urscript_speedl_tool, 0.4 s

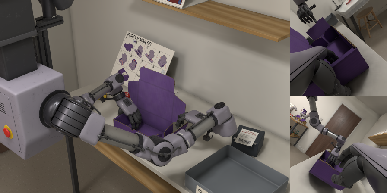R 144 967 1398, -43 82 38, -61 -58 54, 27, tips 15 27 124, 22 69 126, 5 69 125, -13 71 122, -33 72 110. L -102 1096 1628, 5 100 0, -73 4 68, 69, tips 17 -3 124, 24 -88 125, 5 -86 125, -14 -83 122, -35 -82 109. Base. Camera 1872, -1 50 87, 100 2 0

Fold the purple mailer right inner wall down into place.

speedl(in_tool([-0.002, 0.011, 0.117, -0.14, -0.15, -0.13]), a=5) # right
rq_move(168) # right
set_thumb([0.000, -0.009, 0.000]) # right
set_index([-0.001, 0.004, -0.001]) # right
set_middle([0.000, 0.003, 0.002]) # right
set_ring([0.000, 0.000, 0.000]) # right
set_little([0.000, 0.000, 0.000]) # right
speedl(in_tool([0.000, 0.000, 0.000, 0.00, 0.00, 0.00]), a=5) # left
rq_move(73) # left
set_thumb([0.000, 0.000, 0.000]) # left
set_index([0.000, 0.000, 0.000]) # left
set_middle([0.000, 0.000, 0.000]) # left
set_ring([0.000, 0.000, 0.000]) # left
set_little([0.000, 0.000, 0.000]) # left
set_base([0.000, 0.000, 0.000])
